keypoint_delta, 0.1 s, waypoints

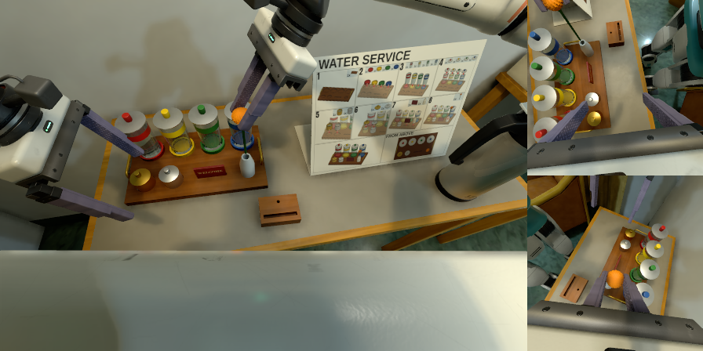R -44 323 323, -49 86 -14, -38 -7 92, 36. L -252 367 200, 31 95 4, 14 0 -99, 128. Base. Head 0 60. Camera 556, 0 87 50, 100 0 0

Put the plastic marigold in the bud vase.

R499515500498500506505502489 L500501500501499495499499504 B500500500 E498498
